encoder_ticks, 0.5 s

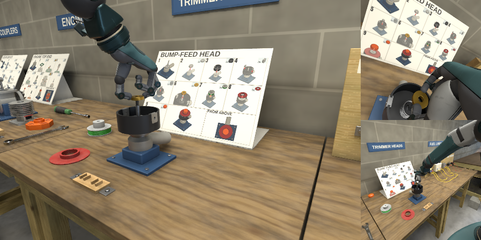R joints -13 17 110 18 16, 592 147 154, -5 16 -99, 100 0 -5, 16, tips 17 25 107, 17 66 108, 6 45 63. Torso joints 609. Base. Camera 394 -363 263, 50 82 -29, 85 -53 -2
1900,2241,3301,2251,2234,16,17,25,107,17,66,108,6,45,63,609,0,0,2048

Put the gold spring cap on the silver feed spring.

1900,2279,3315,2206,2223,0,17,28,105,18,60,105,6,45,63,609,0,0,2048
